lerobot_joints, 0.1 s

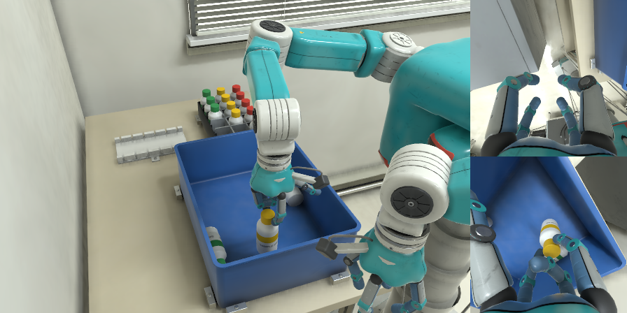R joints 96 44 -80 90 -79 86 -108, 493 -130 153, 0 1 -100, 99 -14 -1, 72, tips 0 -103 101, 18 0 127, 0 -17 79, -18 0 127. L joints 116 45 -101 89 -61 77 -15, 482 123 200, -1 1 -100, 27 -96 -1, 43, tips 0 28 123, 28 0 123, 0 -28 123, -28 0 123. Torso joints 389. Base. Camera 818 296 693, -40 -69 -60, -86 50 -1
{"right_j1.pos": 95.8, "right_j2.pos": 44.5, "right_j3.pos": -79.9, "right_j4.pos": 89.7, "right_j5.pos": -79.2, "right_j6.pos": 86.0, "right_j7.pos": -107.5, "right_grip.pos": 57, "right_thumb_x.pos": 0.0, "right_thumb_y.pos": -102.9, "right_thumb_z.pos": 101.5, "right_index_x.pos": 18.1, "right_index_y.pos": 0.0, "right_index_z.pos": 127.0, "right_middle_x.pos": 0.0, "right_middle_y.pos": -17.0, "right_middle_z.pos": 79.4, "right_ring_x.pos": -17.7, "right_ring_y.pos": 0.0, "right_ring_z.pos": 127.1, "left_j1.pos": 115.5, "left_j2.pos": 44.8, "left_j3.pos": -100.5, "left_j4.pos": 89.3, "left_j5.pos": -60.8, "left_j6.pos": 76.7, "left_j7.pos": -14.6, "left_grip.pos": 34, "left_thumb_x.pos": 0.0, "left_thumb_y.pos": 28.1, "left_thumb_z.pos": 123.0, "left_index_x.pos": 27.8, "left_index_y.pos": 0.0, "left_index_z.pos": 123.1, "left_middle_x.pos": 0.0, "left_middle_y.pos": -28.0, "left_middle_z.pos": 123.3, "left_ring_x.pos": -28.1, "left_ring_y.pos": 0.0, "left_ring_z.pos": 123.0, "t1.pos": 389.1, "forward.pos": 0.0, "left.pos": 0.0, "turn_left.pos": 0.0}

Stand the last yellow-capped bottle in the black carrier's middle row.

{"right_j1.pos": 100.6, "right_j2.pos": 46.3, "right_j3.pos": -79.2, "right_j4.pos": 88.6, "right_j5.pos": -74.7, "right_j6.pos": 89.4, "right_j7.pos": -106.0, "right_grip.pos": 57, "right_thumb_x.pos": 0.0, "right_thumb_y.pos": -102.9, "right_thumb_z.pos": 101.5, "right_index_x.pos": 12.3, "right_index_y.pos": 0.0, "right_index_z.pos": 125.1, "right_middle_x.pos": 0.0, "right_middle_y.pos": -16.9, "right_middle_z.pos": 79.4, "right_ring_x.pos": -12.5, "right_ring_y.pos": 0.0, "right_ring_z.pos": 125.2, "left_j1.pos": 115.7, "left_j2.pos": 44.8, "left_j3.pos": -100.4, "left_j4.pos": 89.3, "left_j5.pos": -60.7, "left_j6.pos": 76.9, "left_j7.pos": -14.6, "left_grip.pos": 34, "left_thumb_x.pos": 0.0, "left_thumb_y.pos": 27.9, "left_thumb_z.pos": 123.0, "left_index_x.pos": 28.1, "left_index_y.pos": 0.0, "left_index_z.pos": 123.0, "left_middle_x.pos": 0.0, "left_middle_y.pos": -28.1, "left_middle_z.pos": 123.3, "left_ring_x.pos": -28.0, "left_ring_y.pos": 0.0, "left_ring_z.pos": 123.1, "t1.pos": 387.6, "forward.pos": 0.0, "left.pos": 0.0, "turn_left.pos": 0.0}
